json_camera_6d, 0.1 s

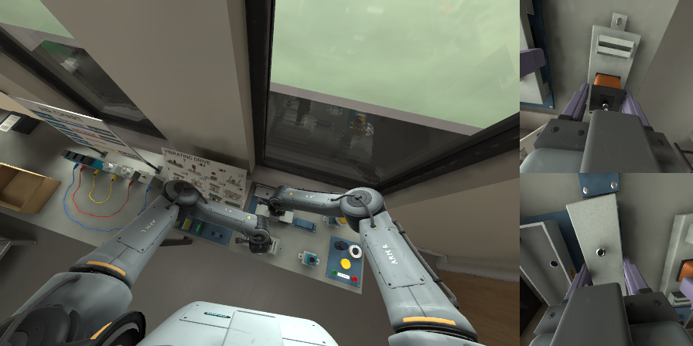R 76 216 925, 0 36 93, -25 90 -35, 58. L -2 339 848, 0 35 93, -28 90 -34, 62. Base. Head 8 69. Camera 967, 0 -36 -93
{"right": {"position": [0.076, 0.216, 0.925], "rotation": [0.968, 0.234, -0.092, -0.251, 0.902, -0.351], "gripper": 0.058}, "left": {"position": [-0.002, 0.339, 0.848], "rotation": [0.959, 0.265, -0.100, -0.283, 0.897, -0.340], "gripper": 0.062}, "base": [0.000, 0.000, 0.000], "head": [0.141, 1.201]}

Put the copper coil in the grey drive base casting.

{"right": {"position": [0.076, 0.216, 0.925], "rotation": [0.968, 0.234, -0.091, -0.251, 0.902, -0.352], "gripper": 0.048}, "left": {"position": [-0.002, 0.335, 0.838], "rotation": [0.959, 0.264, -0.100, -0.282, 0.897, -0.342], "gripper": 0.062}, "base": [0.000, 0.000, 0.000], "head": [0.140, 1.201]}
